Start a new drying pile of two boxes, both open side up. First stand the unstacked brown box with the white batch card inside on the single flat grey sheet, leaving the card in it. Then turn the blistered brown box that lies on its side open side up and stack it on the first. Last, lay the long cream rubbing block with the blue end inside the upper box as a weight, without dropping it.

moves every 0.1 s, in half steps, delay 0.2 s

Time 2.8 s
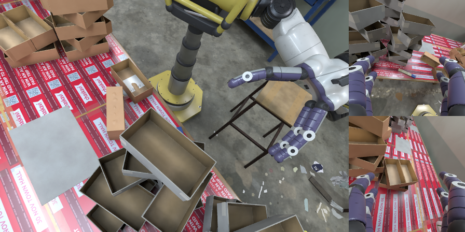C561 R350628455518556419423457453202t530383735i529616735m471616735r471384735e378665593 L579612308425557466444473578202t529617735i529383734m471383734r471617734e715655357

hold
L494498507
L482496519499500498500
L463494535498498496500
L446494551496498495500
L432492566495500493500
L425494573497500493500
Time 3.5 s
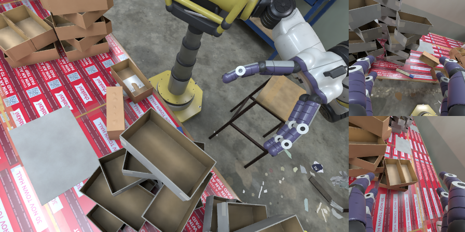C561 R350628455518557420423458453202t530383735i529616735m471616735r471384735e378664593 L572611315427558464442475578202t529617735i529383734m471383734r471617735e709653352

L420498578497500493500
L420504578495500493500e406478457
L422510577495502493500e401484462
L422518577497502493500
L422524577499502494500e420458475
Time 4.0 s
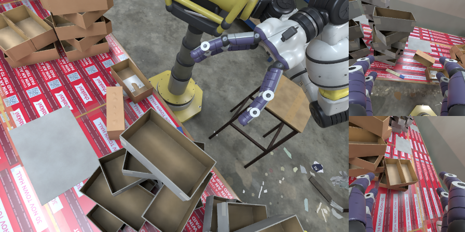C561 R350628455518557420423458453202t530383735i529616735m471616735r471384735e378664593 L551612335432562459438483577202t529617735i529383735m471383735r471617735e684645340

L425528573499502494500e438450481
L428532572498504494500e442448486
L428542570499504494500e441452488
L429548569499504494500e431466490
L433552568500504496500e437464494
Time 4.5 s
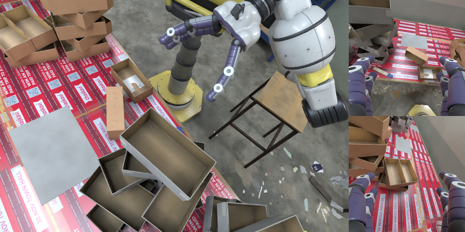C561 R350628455518557420423458453202t530383735i529616735m471616735r471384735e378664593 L530621355438565456436490576202t529617735i529383735m471383735r471617735e662631334

L434558565500504496500e431476497
L436560564500504496500e428474500
L439568561501504493500e430472504
L442568557501504493500e427494503
L444572557502504495500e424510506
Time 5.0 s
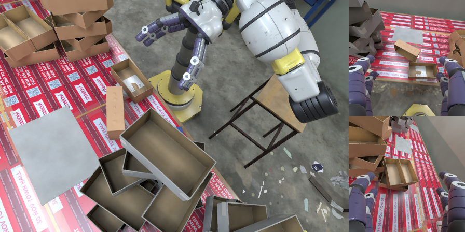C561 R350628455518557420423458453202t530383735i529616735m471616735r471384735e378664593 L511637372442568454435496576202t529617735i529383735m471383735r471617735e639621333

L442574557500504496500e429484511
L447570553500504496500e436484512
L454558546
L467542534503502497500
L479528522
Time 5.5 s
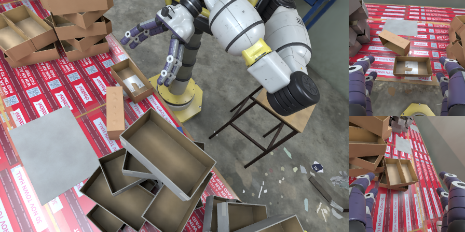C561 R350628455518557420423458453202t530383735i529616735m471616735r471384735e378664593 L496655387445569453435500576202t529617735i529383735m471383735r471617735e617619336

L488516512
hold
hold
hold
L500502500
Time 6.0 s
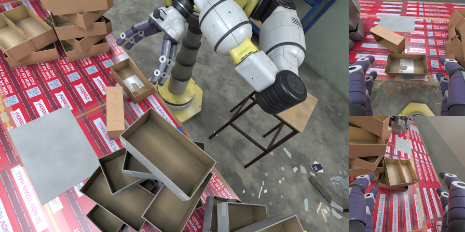C561 R350628455518556419423457453202t530383735i529616735m471616735r471384735e378665593 L493660390446570454435500576202t529617735i529383735m471383735r471617735e612620338

L496514495502502499500
L490528491503502497500
L485546485506502493500
L480558483508502492500
L481558482506500493500
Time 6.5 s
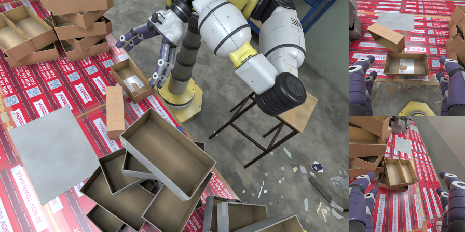C561 R350628455518556419423457453202t530383735i529616735m471616735r471384735e378665593 L492665388448573456436500577202t529617735i529383735m471383735r471617735e613624337

L482548484503500497500
L483540486502502499500
L483534486503502501500
L486524487
L488518492
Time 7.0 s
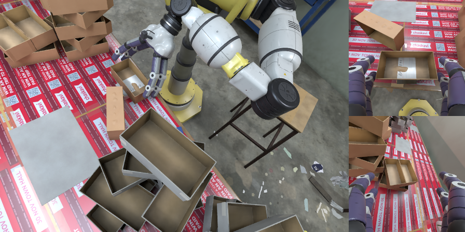C561 R350628455518556419423457453202t530383735i529616735m471616735r471384735e378665593 L487679383450577459437500577202t529617735i529383735m471383735r471617735e613631337

L494510496
hold
hold
hold
Lt500494500i500506500m500506500r500494500
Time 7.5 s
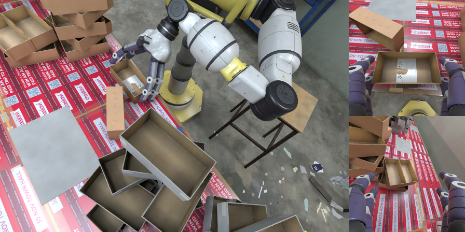C561 R350628455518556419423457453202t530383735i529616735m471616735r471384735e378665593 L485681382450577460437499578202t529617735i529383735m471383734r471617734e614633337

Lt500488500i500512500m500512500r500488500
Lt500489500i500512500m500512500r500501500
Lt500499500i500499500m500500501r500500501
Lt500502502i500502503m500502503r500493503
Lt500497503i500510504m500510504r500479505
Lt500491503i500518505m500519505r500479505
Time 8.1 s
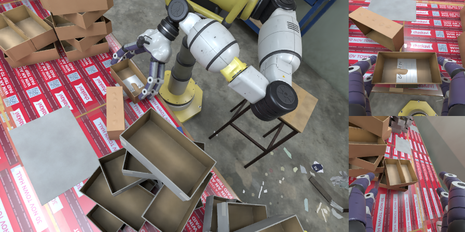C561 R350628455518556419423457453202t530383735i529616735m471616735r471384735e378665593 L485681382450577460437499578191t529608735i529391735m471391735r471614735e614633337

hold
L500498500t500493502
L500484500
L500466500
L500438500
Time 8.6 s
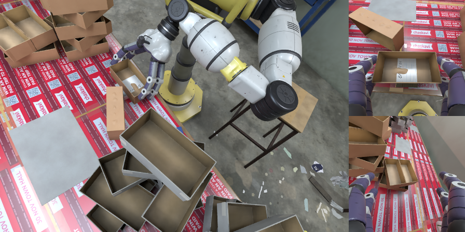C561 R350628455518556419423457453202t530383735i529616735m471616735r471384735e378665593 L485680382450577460437499578185t529606737i529395737m471394736r471607736e614632337

L500418500
L497406499
L492406492
L479412472
L464426452
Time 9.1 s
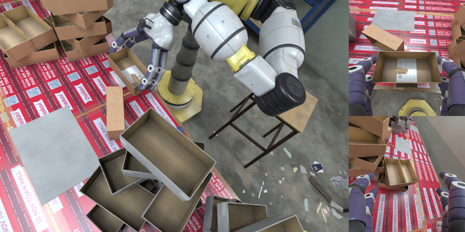C561 R350628455518556419423457453202t530383735i529616735m471616735r471384735e378665593 L485658381450577460437499578185t529606737i529395737m471394736r471607736e612620338

L451446430500502500500
L443462418
L439472408499502503500m500514504
L438478411
L437484407496502506500
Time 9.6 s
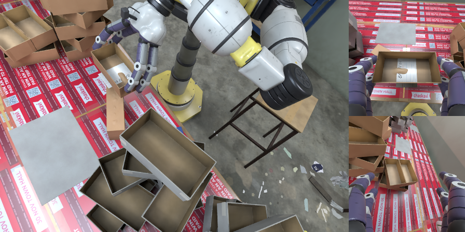C561 R350628455518557420423457453202t530383735i529616735m471616735r471384735e378665593 L472644363451578462438500579185t529606737i529395737m471394736r471607736e611613339

L437494409496502506500
L436502406
L437510409
L438518411496502506500
L437524409r500483505
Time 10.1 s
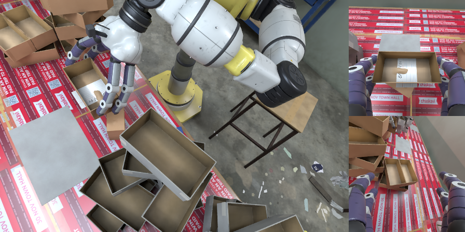C561 R350628455518557420423458453202t530383735i529616735m471616735r471384735e378664593 L454643338451579463440500580185t529606737i529395737m471394736r471607736e604613340

L437530407
L439536413496500506500
L447548421494502507500
L457560434
L471572458
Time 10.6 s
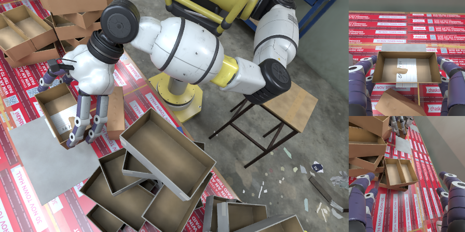C561 R350628455518557420423458453202t530383735i529616735m471616735r471384735e378664593 L438652314450579465442499581185t529606737i529395737m471394736r471607736e594618344

L484582478
L496586491e510560493
L501582497e515558494
L502564499e513540495
L501544502
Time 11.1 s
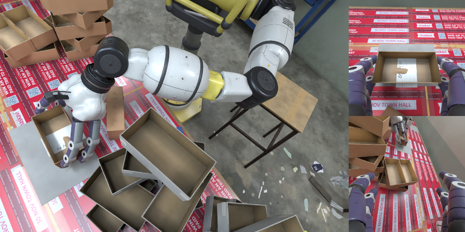C561 R350628455518556419423457453202t530383735i529616735m471616735r471384735e378665593 L434673308448577463442500581185t529606737i529395737m471394736r471607736e593630344

L501528502
L501522502
hold
L500502500
hold
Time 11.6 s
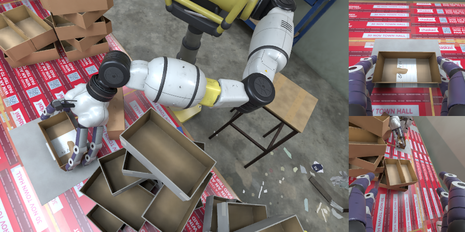C561 R350628455518556419423457453202t530383735i529616735m471616735r471384735e378665593 L434680308447576462441500581185t530606737i529395737m471394736r471607736e595634344

hold
Lt500495501i500511502m500511503r500487503
Lt500498500i500504501m500504501r500496501
Lt500501500i500499500m500499500r500501500
Lt500503500i500497500m500497500r500503500
Lt500505501i500496501m500496501r500504501
Lt500508499i500493499m500494500r500505500
L500500500i500493498m500494499r500505500
Lt500504498m500495499
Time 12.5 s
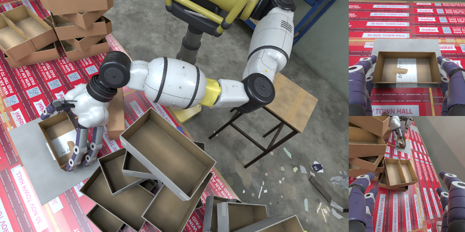C561 R350628455518556419423457453202t530383735i529616735m471616735r471384735e378665593 L434680308448576463442500581195t530611737i529390737m471387736r471614735e595634344

L500498500i500497499r500502500
L503484503m500500499r500499500
L507464506i500499500m500502500
L512440508
L517424510
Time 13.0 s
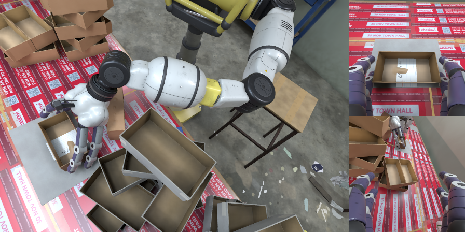C561 R350628455518556419423457453202t530383735i529616735m471616735r471384735e378665593 L434678308447576462442500581202t530617735i529384735m471383735r471617735e595633343

L524416516501502497500
L535416522501506497500
L555428533500512500500
L577440543499518503500
L588454549501522502500
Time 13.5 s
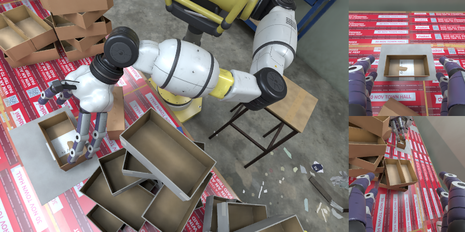C561 R350628455518556419423457453202t530383735i529616735m471616735r471384735e378665593 L441657313446576463444500583202t530617735i529384735m471383734r471616735e603622340

L594464551501524502500
L600482551503526501500
L603502548503528501500
L603526543503528501500
L600542540504526500500
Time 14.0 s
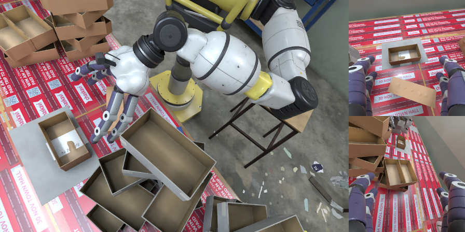C561 R350628455518556419423457453202t530383735i529616735m471616735r471384735e378666593 L466647328436572473462502593202t530617735i529384735m471383734r471617735e633625333

L588548534504522500500
L575544527504520498500
L552532519504514498500
L531520513506508498500
L513510505
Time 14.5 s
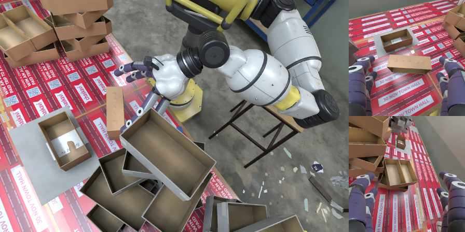C561 R350628455518556419423457453202t530383735i529616735m471616735r471384735e378666593 L489657338430570486482502598202t530617735i529384735m471383734r471617735e660636334

L503504503503502497500
L500502500
hold
L497502499
L490512498
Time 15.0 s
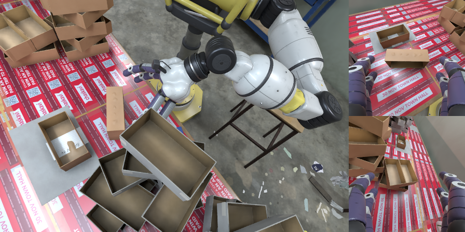C561 R350628455518556419423457453202t530383735i529616735m471616735r471384735e378665593 L492658339430571489484500599202t530617735i529384735m471383734r471617735e662636334

L481526497
L468544496
L456554495
L455556497
L464546496499500503500
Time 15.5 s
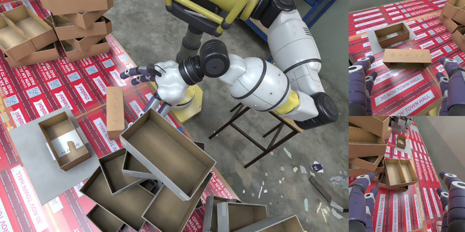C561 R350628455518556419423457453202t530383735i529616735m471616735r471384735e378665593 L487665338431572489484500599202t530617735i529384735m471383734r471617735e656640334

L470536495
L472532495
L477526497
L484518498
L491508499
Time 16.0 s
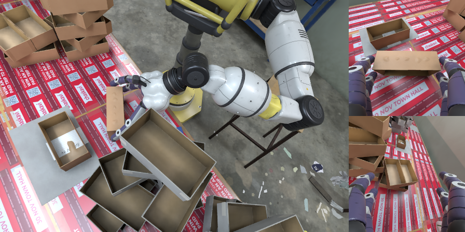C561 R350628455518557420423457453202t530383735i529616735m471616735r471384735e378665593 L477677337431571490485500599202t530617735i529384735m471383734r471617735e649646334

hold
hold
hold
Lt500494500m500506500r500494500
Lt500488500m500512500r500488500
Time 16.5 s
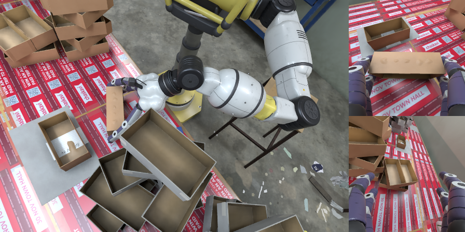C561 R350628455518556419423457453202t530383735i529616735m471616735r471384735e378665593 L475678337430571489484500599202t530617735i529384735m471383734r471617735e648647334

Lm500512500
Lt500499500i500502500m500499500r500502500
Lt500502501i500511503m500504503r500498502
Lt500497503i500518505m500512505r500489504
Lt500490504i500519506m500518505r500482505
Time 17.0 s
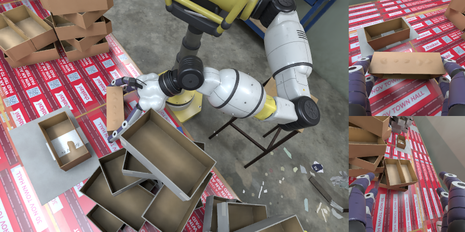C561 R350628455518556419423457453202t530383735i529616735m471616735r471384735e378665593 L475678337430571489484500599198t530609735i529386735m471391735r471610735e648647334

Li500513504m500514503
L500498500
L499484498m500513503
L499466498502500499500
L496442500506492499500
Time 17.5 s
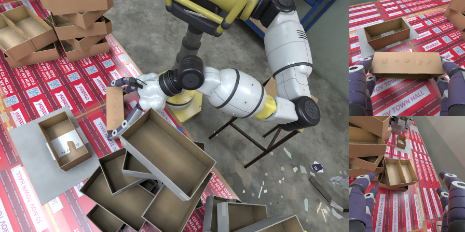C561 R350628455518556419423457453202t530383735i529616735m471616735r471384735e378665593 L475677337430571489484500599189t530607737i529392737m471396737r471603738e648646334

L489430500512482502500
L481434502519468503500
L474444500527456506500
L470462500529450507500
L467472499530450509500
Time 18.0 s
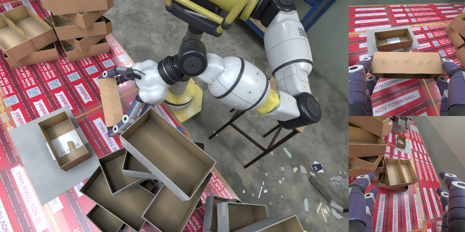C561 R350628455518557419423457453202t530383735i529616735m471616735r471384735e378665593 L472661336431571484462484591189t530607737i529392737m471397737r471603738e640639334

L467476499531448511500
L470478500529448512500
L470476500527448512500
L470476500525450513500
L470478500525450513500
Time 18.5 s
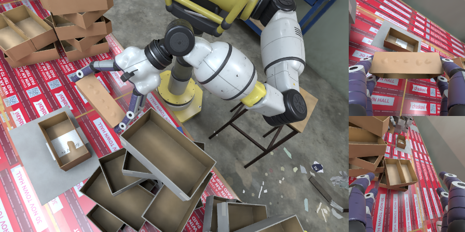C561 R350628455518557420423457453202t530383735i529616735m471616735r471384735e378664593 L464654335435571472428455553189t530607737i529392737m471397737r471602738e625639335

L469480498526450515500
L468480496525450518500
L470482495525448518500
L472484495523448518500
L471486493523448518500
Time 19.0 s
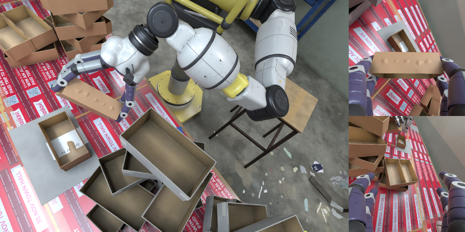C561 R350628455518557420423458453202t530383735i529616735m471616735r471384735e378664593 L456648334441571461423436499189t530607737i529392737m471397737r471602738e608640339

L473488492522448521500
L475488491522448521500
L474490489520448522500
L473494488518450523500e454484520
L475498487518450523500e465470515
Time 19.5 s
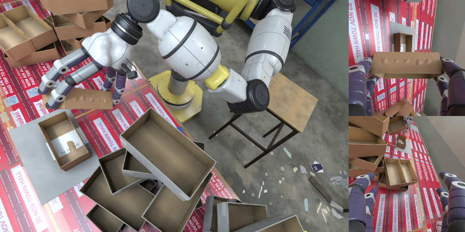C561 R350628455518557420423458453202t530383735i529616735m471616735r471384735e378664593 L449645331450571451450430449189t530607737i529392737m471397737r471602738e592641346

L479496485518450523500e472458512
L478494483517448525500e474450511
L480500483517448525500e472452512
L479502481518450527500e477454512
L481502480516450528500e478454514
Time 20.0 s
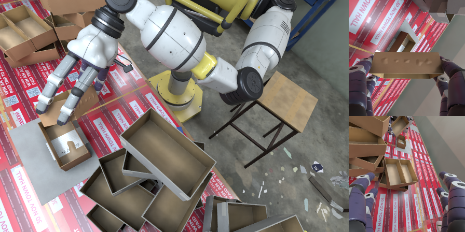C561 R350628455518557420423457453202t530383735i529616735m471616735r471384735e378665593 L443644326461571442501437423189t530607737i529392737m471397737r471602738e582631350

L482498477514452529500e474462515
L482508479514452529500e471474519
L483510475514450529500e468480522
Re502500499 L484502477513452529500e471472523
L484504477511450532500e467472525
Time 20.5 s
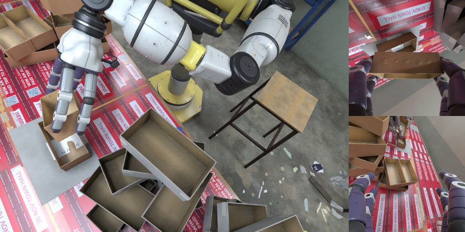C561 R350628455518556419423457453202t530383735i529616735m471616735r471384735e378665593 L439646319472571435555456429189t530607737i529392737m471397737r471602738e573622355

L481508476509452531500
L481506476509450531500
L484510477507452532500i500509503m500514503r500490502
L482518477504454531500
L484532478503458527500
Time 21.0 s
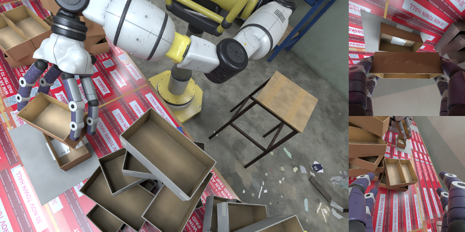C561 R350628455518557420423457453202t530383735i529616735m471616735r471384735e378664593 L434648312484572432592486463189t530607737i529392737m471397737r471602738e562619365

L490552487499474518500
L496568495497490508500
L501564497
L499544498498502501500
L499526503
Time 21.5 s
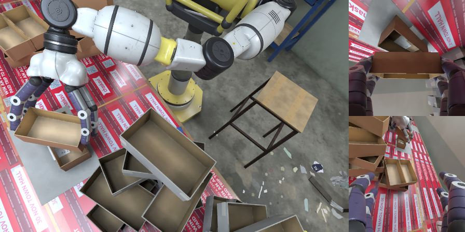C561 R350628455518556419423457453202t530383735i529616735m471616735r471384735e378665593 L433662309490571430599500485189t530607737i529392737m471397737r471602738e557627369

L500518500
L500510500
hold
hold
hold
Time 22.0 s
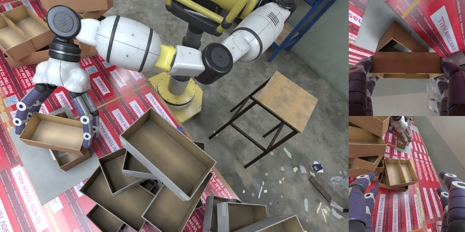C561 R350628455518556419423457453202t530383735i529616735m471616735r471384735e378665593 L432666309489571430599500484189t530607737i529392737m471397737r471602738e557630369

Lt500494501i500507502m500511502r500493501
Lt500498501i500502501m500504501r500498501
L500500500t500501500i500499500m500499500r500501500
Lt500503500i500499500m500497500r500503500
Lt500504501m500495501r500504501
Lt500505500i500498500m500492499r500508499
Lt500506499i500496499m500492498r500508498
Lt500505498i500495499r500506498
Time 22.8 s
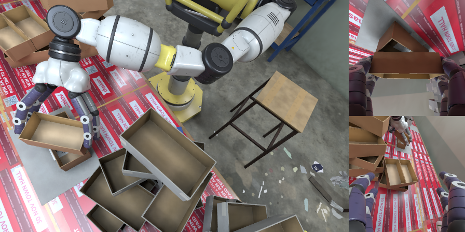C561 R350628455518556419423457453202t530383735i529616735m471616735r471384735e378665593 L432666309489571430599500484199t530614736i529388736m471391737r471608738e557630369

L501498502t500504498i500496498m500496498r500505498
L501488508t500500499m500498499
L503474516t500498500i500500499
L505456528m500499500
L507442536
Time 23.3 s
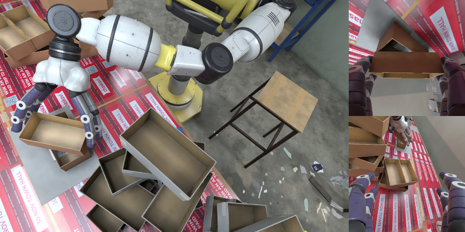C561 R350628455518556419423457453202t530383735i529616735m471616735r471384735e378665593 L433664310489571430599500484202t530618734i529382734m471384735r471616735e558629368

L506438541
L505444537
L503460527
L503474516
L501490506
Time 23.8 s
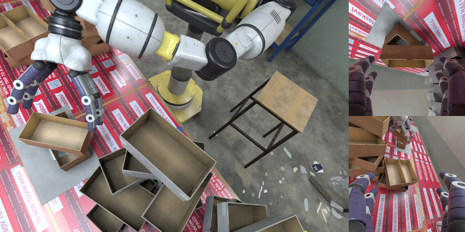C561 R350628455518556419423457453202t530383735i529616735m471616735r471384735e378665593 L434650320488570430599500484202t530617734i529383734m471383735r471616735e557622369

hold
hold
L515502509501508493500t500488500i500513501m500512500r500489500
L532502519503516488500
L554504529507528480500t500489500i500512500m500511500r500490500
